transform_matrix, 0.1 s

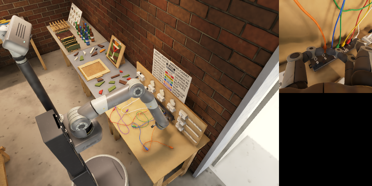R 700 -64 915, 44 47 -76, -2 86 52, 5, tips 0 -17 159, 30 94 176, 0 12 161, -30 94 176. Base. Camera 19 -713 2280, 38 56 -74, 83 -56 0
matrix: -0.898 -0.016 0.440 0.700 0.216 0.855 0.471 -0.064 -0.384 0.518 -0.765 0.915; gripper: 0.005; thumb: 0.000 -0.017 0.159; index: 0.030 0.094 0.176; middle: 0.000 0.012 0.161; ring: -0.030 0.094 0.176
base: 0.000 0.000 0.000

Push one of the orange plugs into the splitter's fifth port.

matrix: -0.892 -0.004 0.451 0.709 0.233 0.852 0.469 -0.064 -0.386 0.524 -0.759 0.906; gripper: 0.000; thumb: 0.000 0.001 0.148; middle: 0.000 -0.015 0.142
